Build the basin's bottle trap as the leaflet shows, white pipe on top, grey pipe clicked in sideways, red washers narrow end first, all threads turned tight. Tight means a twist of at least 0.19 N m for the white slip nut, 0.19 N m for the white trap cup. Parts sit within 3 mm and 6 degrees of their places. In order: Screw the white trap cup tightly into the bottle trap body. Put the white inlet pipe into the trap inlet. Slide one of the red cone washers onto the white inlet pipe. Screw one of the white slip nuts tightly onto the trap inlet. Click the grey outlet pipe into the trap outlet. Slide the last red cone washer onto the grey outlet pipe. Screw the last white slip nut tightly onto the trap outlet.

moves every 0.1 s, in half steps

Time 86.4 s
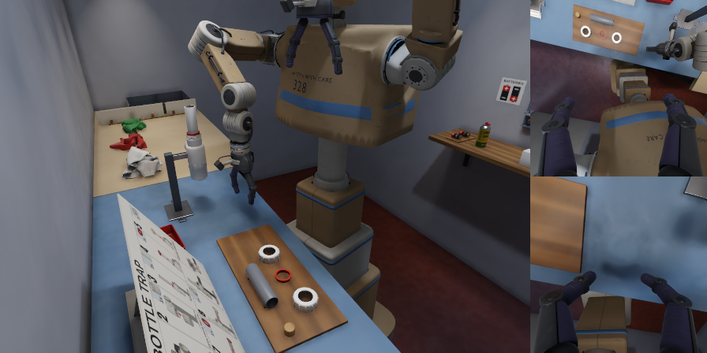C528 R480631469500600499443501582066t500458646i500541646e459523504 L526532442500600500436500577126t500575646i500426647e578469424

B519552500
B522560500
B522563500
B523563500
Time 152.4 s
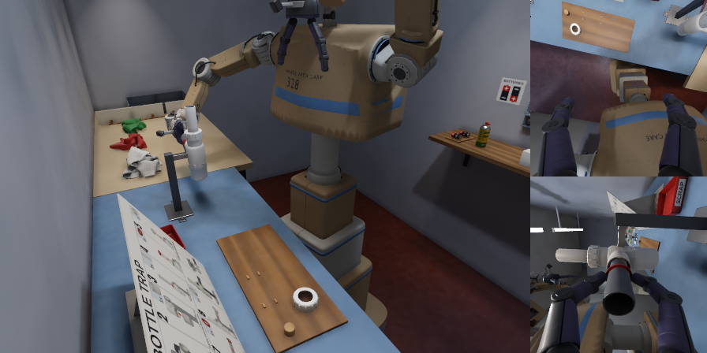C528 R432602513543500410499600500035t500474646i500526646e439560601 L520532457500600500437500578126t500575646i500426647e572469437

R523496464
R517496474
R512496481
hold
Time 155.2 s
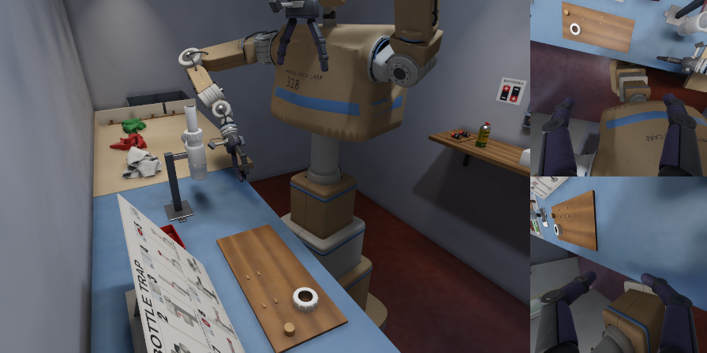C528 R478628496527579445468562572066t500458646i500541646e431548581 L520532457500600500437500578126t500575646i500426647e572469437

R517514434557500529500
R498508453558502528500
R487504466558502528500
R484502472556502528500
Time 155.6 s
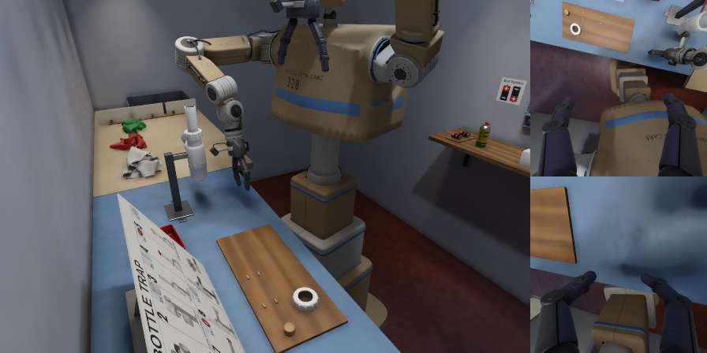C528 R477630487510597479459523588066t500458646i500541646e437535539 L521532456500600500437500578126t500575646i500426647e572469437

R488500479548502523500
R494500485535502516500
R499500494518502508500
R500498500506500503500
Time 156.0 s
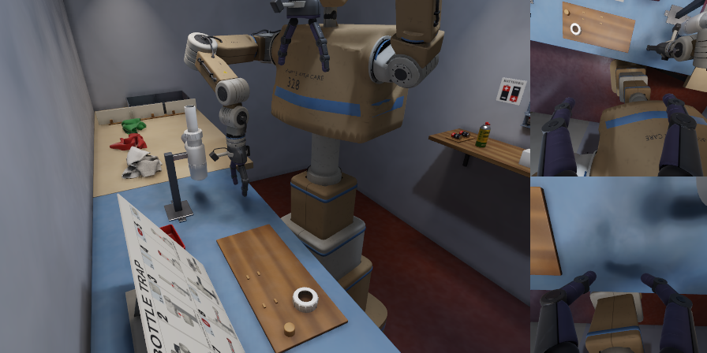C528 R475631484500600500460500592066t500458646i500541646e449531522 L521532456500600500437500578126t500575646i500426647e572469437

R500498504
hold
hold
hold
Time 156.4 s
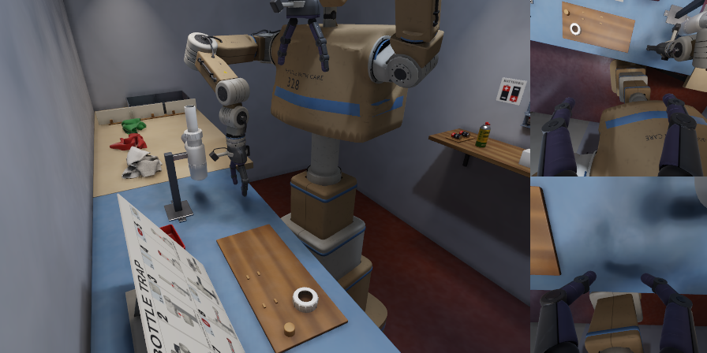C528 R475631485500600500459500591066t500458646i500541646e450531522 L521532456500600500437500578126t500575646i500426647e572469437

R501498502
R500498504
hold
hold
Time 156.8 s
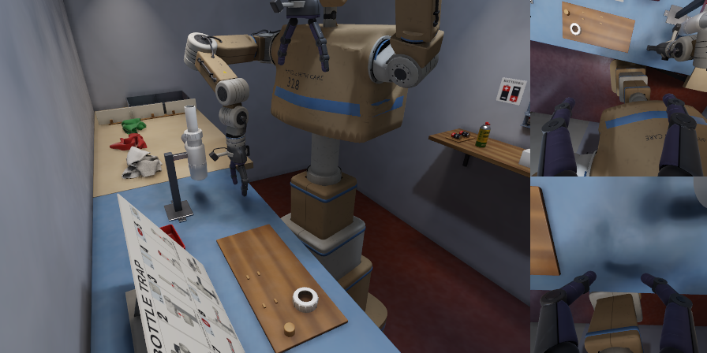C528 R475631485500600500459500591066t500458646i500541646e449531522 L521532456500600500437500578126t500575646i500426647e572469437

R501498502
hold
B500502500
B502508500
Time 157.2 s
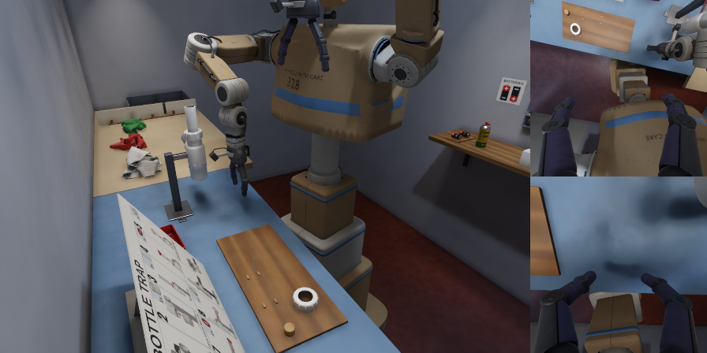C528 R475631485500600500459500591066t500458646i500541646e449531522 L521532456500600500437500578126t500575646i500426647e572469437

B505517500
B508526500
B511535500
B513543500
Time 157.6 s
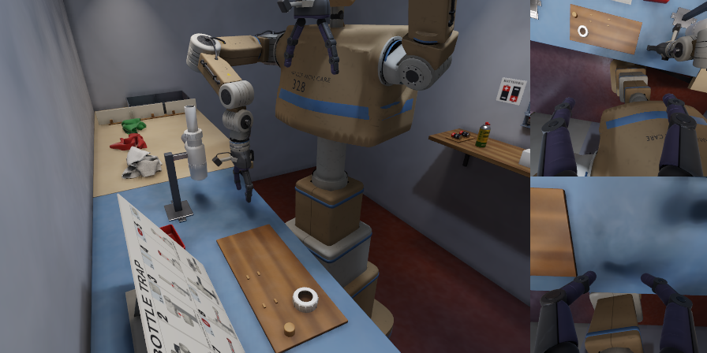C528 R479631473500600500459500591066t500458646i500541646e454531512 L525532445500600500437500578126t500575646i500426647e576470427

B515550501
B517557501
B519563500
B519565500
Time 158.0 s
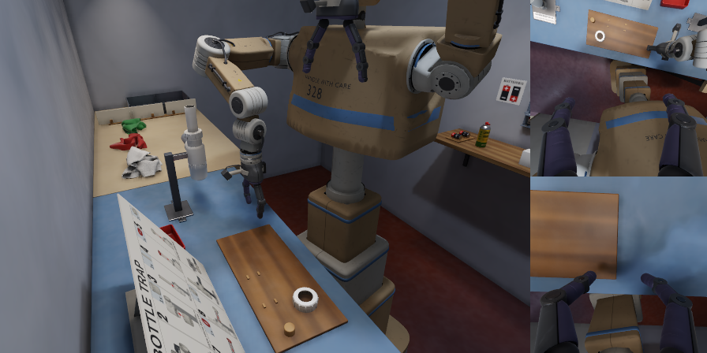C528 R489631450500600500459500591066t500458646i500541646e462531490 L535532422500600500437500578126t500575646i500426647e585469406

B520569501
B521571501
B521572500
B520569500
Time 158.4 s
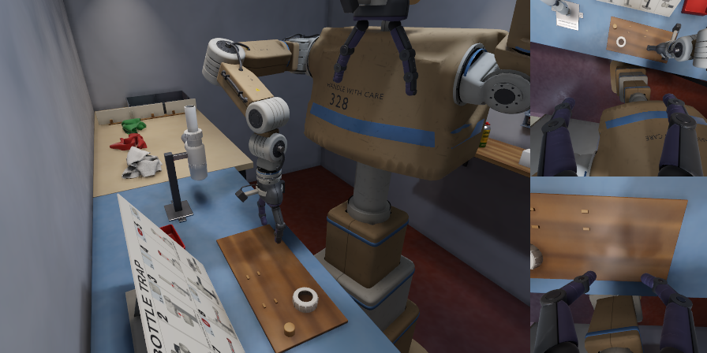C528 R500631422500600500459500591066t500458646i500541646e474531462 L547532393500600500437500578126t500575646i500426647e597469378

B519566501
B519565501
B518558500
B516553500
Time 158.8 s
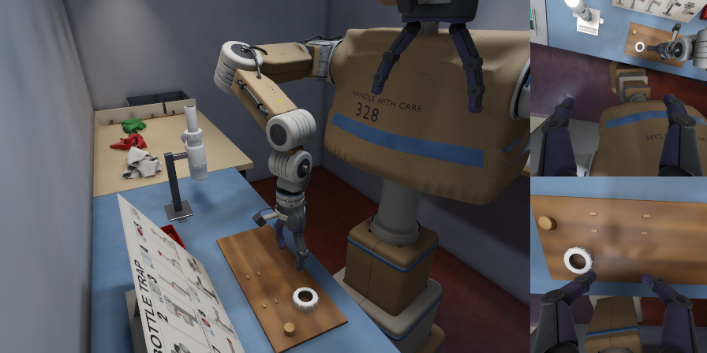C528 R511631397500600500459500591066t500458646i500541646e484531437 L557532369500600500437500578126t500575646i500426647e607469353

B513545501
B511539501
B509530500
B506520500
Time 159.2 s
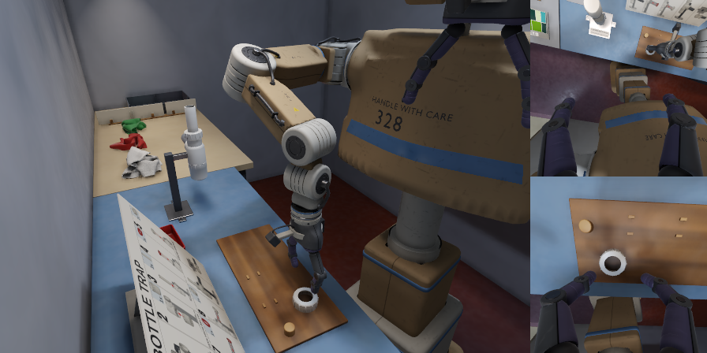C528 R517631383500600500459500591066t500458646i500541646e491531421 L563532354500600500437500578126t500575646i500426647e614469337

B503511500
hold
hold
hold
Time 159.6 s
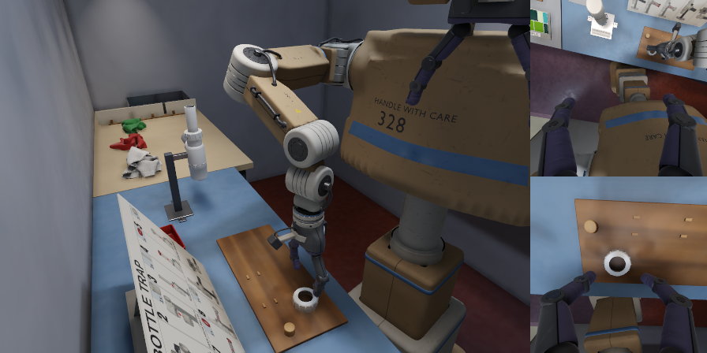C528 R517631382500600500459500591066t500458646i500541646e492531419 L563532354500600500437500578126t500575646i500426647e615469335

hold
hold
hold
hold
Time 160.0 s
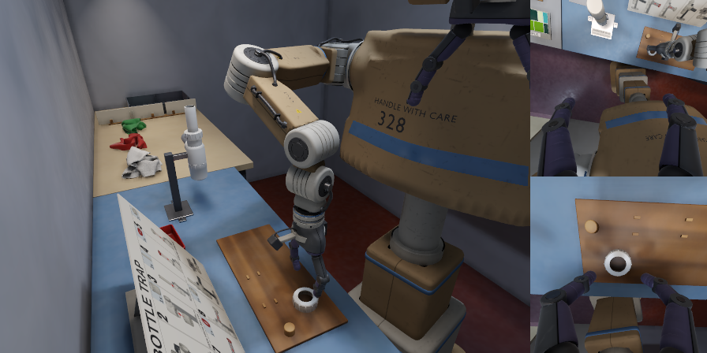C528 R517631381500600500459500591066t500458646i500541646e492531418 L564532353500600500437500578126t500575646i500426647e615469334

hold
hold
hold
R501510502
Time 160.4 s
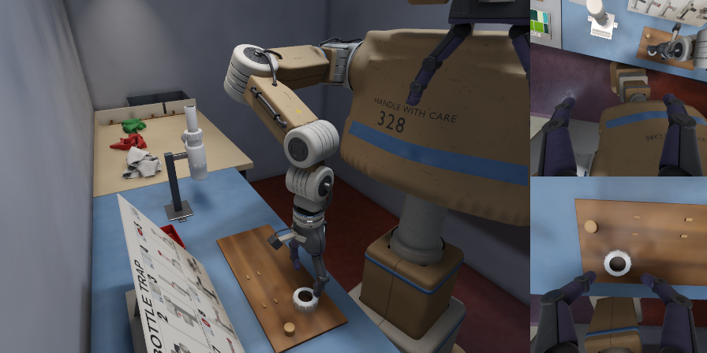C528 R517631382500600500459500591066t500458646i500541646e492531418 L563532353500600500437500578126t500575646i500426647e615469334

R500524500
R500538500
R500546500
R501546502 L502498503
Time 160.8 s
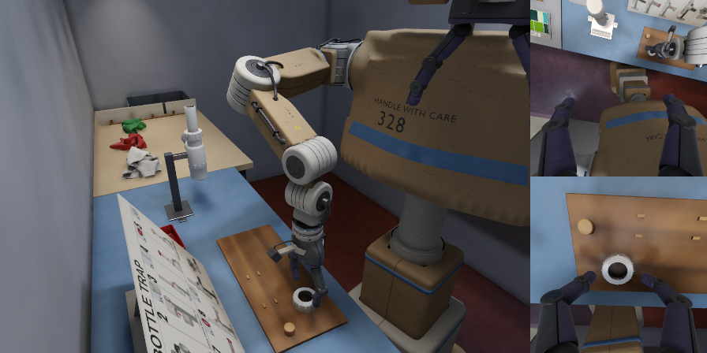C528 R517640381500600500459500591066t500458646i500541646e493536417 L563532353500600500437500578126t500575646i500426647e615469334

R501538502
R501524502
R501512502t500506500i500494500
Rt500512500i500488500
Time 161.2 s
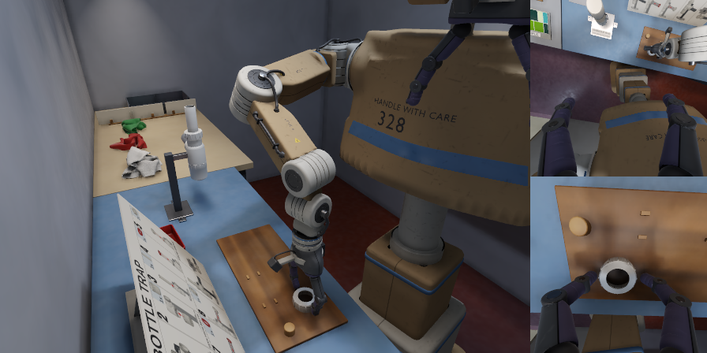C528 R517645381500600500459500591060t500462646i500538646e494541417 L564532354500600500437500578126t500575646i500426647e615469334

R501500502t500512500i500488500
Rt500502500i500497500
Rt500507498i500487497
Rt500515496i500475494
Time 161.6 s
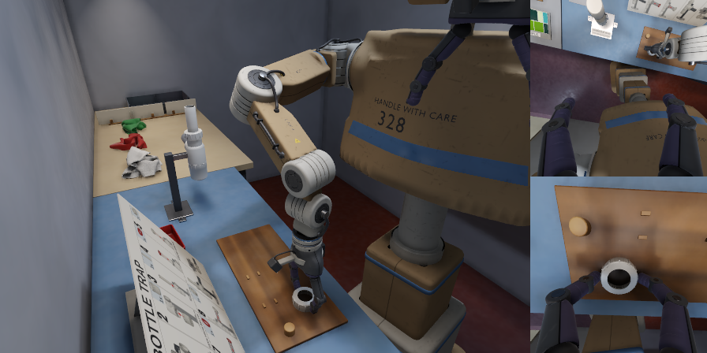C528 R517645381500600500459500591051t500466646i500534646e494541417 L564532353500600500437500578126t500575646i500426647e615469334

Rt500520494i500471491
hold
Rt500521494i500470491
hold
